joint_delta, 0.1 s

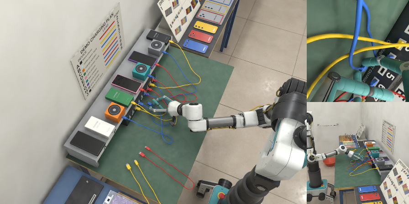R joints 1 21 -30 102 -25 -51 54, 628 -217 4, 83 -11 -55, 54 -7 84, 43, tips 0 54 154, 14 7 197, -13 6 197. Torso joints 433. Base. Camera 223 572 1385, 25 -49 -83, -90 -44 -1

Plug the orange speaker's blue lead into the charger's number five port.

R500500500500500500500504t500500500i502501501m497502501 B500500500
